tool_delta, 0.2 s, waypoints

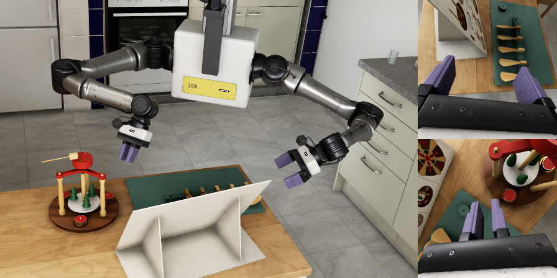R -186 905 1424, -26 83 -49, -89 -1 45, 16. L 316 889 1378, -83 55 -12, -17 -4 98, 94. Base. Camera 1101, 4 50 87, 100 -9 0

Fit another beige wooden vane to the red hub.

R461469503510500484500 L500500500 B500500500
